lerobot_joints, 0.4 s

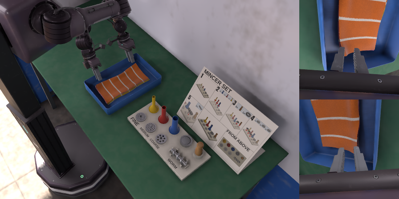R joints 79 4 -129 62 -73 1 -15, 475 -172 78, -9 -41 -91, 20 89 -42, 18. L joints 50 13 -100 94 -47 -26 141, 265 -126 78, -9 -41 -91, -20 -88 42, 18. Torso joints 912. Base. Camera -344 -1015 1267, 45 39 -80, 64 -76 -1
{"right_j1.pos": 78.5, "right_j2.pos": 4.2, "right_j3.pos": -129.2, "right_j4.pos": 61.8, "right_j5.pos": -73.0, "right_j6.pos": 0.6, "right_j7.pos": -14.7, "right_grip.pos": 17, "left_j1.pos": 50.1, "left_j2.pos": 13.3, "left_j3.pos": -99.6, "left_j4.pos": 93.8, "left_j5.pos": -47.2, "left_j6.pos": -26.4, "left_j7.pos": 140.8, "left_grip.pos": 17, "t1.pos": 912.1, "forward.pos": 0.0, "left.pos": 0.0, "turn_left.pos": 0.0}

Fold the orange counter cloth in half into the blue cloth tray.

{"right_j1.pos": 82.1, "right_j2.pos": 4.0, "right_j3.pos": -126.1, "right_j4.pos": 64.1, "right_j5.pos": -77.0, "right_j6.pos": 2.6, "right_j7.pos": -12.9, "right_grip.pos": 27, "left_j1.pos": 53.3, "left_j2.pos": 17.7, "left_j3.pos": -97.1, "left_j4.pos": 101.5, "left_j5.pos": -52.9, "left_j6.pos": -26.5, "left_j7.pos": 144.7, "left_grip.pos": 27, "t1.pos": 912.8, "forward.pos": 0.0, "left.pos": 0.1, "turn_left.pos": 0.0}
